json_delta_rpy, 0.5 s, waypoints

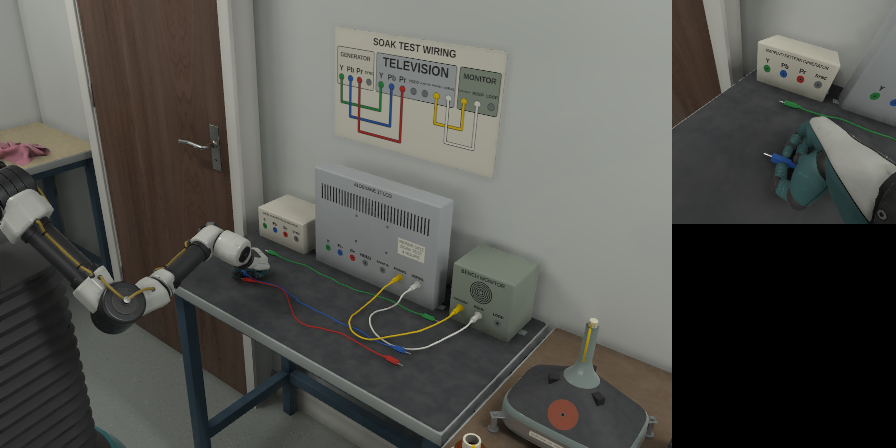R 525 -390 777, 9 42 -90, 99 -14 4, 1, tips 20 33 105, 19 55 106, 6 44 72, -10 40 64, -21 39 57. Base. Camera -633 -1436 1703, 75 48 -44, 54 -84 0

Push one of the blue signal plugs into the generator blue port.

{"arm": {"position": {"x": 0.3, "y": -0.8, "z": 4.0}, "rotation": {"roll": 0.1, "pitch": 0.0, "yaw": 0.0}, "grip": 0.00, "thumb": {"thumb_x": 0.9, "thumb_y": 23.8, "thumb_z": -14.0}, "index": {"index_x": 4.9, "index_y": -21.1, "index_z": -15.1}, "middle": {"middle_x": 0.1, "middle_y": 0.0, "middle_z": -4.8}, "ring": {"ring_x": 0.1, "ring_y": 0.0, "ring_z": -5.2}, "little": {"little_x": 0.3, "little_y": 0.8, "little_z": -4.1}}, "base": {"forward": 0.0, "left": -0.2, "turn_left": 0.0}}
